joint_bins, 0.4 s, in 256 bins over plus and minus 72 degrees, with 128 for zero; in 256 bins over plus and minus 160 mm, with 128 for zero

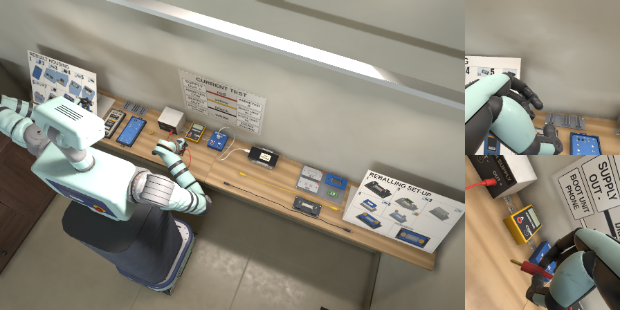R joints 14 24 -47 119 27 -116 81, 363 -130 126, 4 -26 -96, 100 7 2, 2, tips 14 28 91, 16 48 92, 5 38 53. L joints 83 106 -133 140 137 43 -16, 341 324 263, 39 -57 -72, -86 -51 -6, 14, tips 14 -21 91, 14 -58 92, 5 -36 62. Torso joints 443. Base. Camera -303 -631 1592, 44 17 -88, 37 -93 1

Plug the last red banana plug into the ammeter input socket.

143 131 116 119 126 137 111 0 128 128 128 128 128 128 128 128 128 128 128 128 128 128 128 128 44 128 128 128 128 128 128 128 128 128 128 128 128 128
